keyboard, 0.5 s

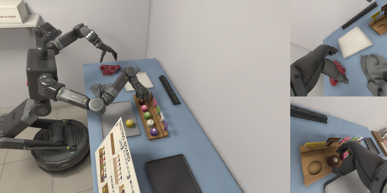R 40 885 994, 0 100 0, 88 0 -47, 55, tips 15 12 125, 24 82 126, 6 81 125, -9 40 66, -21 39 60. L -229 748 1264, 0 100 0, -92 0 -40, 96, tips 15 12 123, 21 -106 124, 4 -106 125, -13 -107 122, -28 -104 102. Base. Camera 1770, 5 66 75, 100 -7 0

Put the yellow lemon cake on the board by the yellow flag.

R> a1 r16 w1
